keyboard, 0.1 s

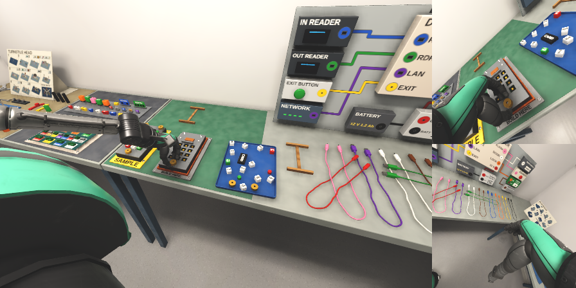R 478 143 -78, -1 100 0, 79 1 61, 96, tips 15 -12 123, 21 106 124, 4 106 125, -13 107 122, -28 104 102. L -171 448 454, 1 100 -2, -36 -2 -93, 28, tips 15 -25 124, 23 -68 126, 6 -69 125, -10 -41 66, -22 -39 60. Base. Camera 506, -2 64 77, 100 3 0

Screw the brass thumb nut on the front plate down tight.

L> w1 q10
